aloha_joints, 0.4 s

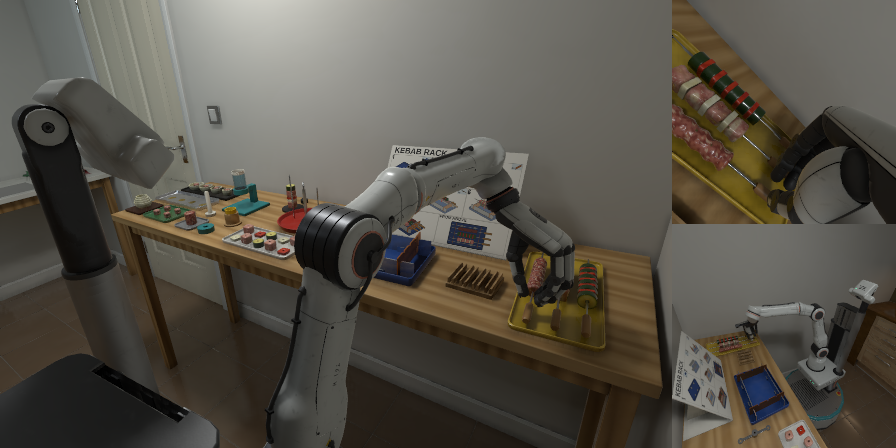R joints 14 11 81 -69 103 42, 553 -254 65, -14 2 -99, 2 -100 -3, 9, tips 21 51 176, 30 82 178, 6 82 178, -18 83 173, -39 86 155. Torso joints 228. Base. Camera -237 -270 529, 79 49 -38, 50 -86 -7
[0.246, 0.198, 1.412, -1.197, 1.803, 0.731, 0.07, 0.021, 0.051, 0.176, 0.030, 0.082, 0.178, 0.006, 0.082, 0.178, -0.018, 0.083, 0.173, -0.039, 0.086, 0.155, 0.228, 0.000, 0.000, 0.000]

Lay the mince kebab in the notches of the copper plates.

[0.253, 0.189, 1.455, -1.188, 1.754, 0.772, 0.07, 0.021, 0.052, 0.177, 0.030, 0.083, 0.178, 0.006, 0.082, 0.178, -0.018, 0.082, 0.173, -0.039, 0.085, 0.155, 0.228, 0.000, 0.000, 0.000]
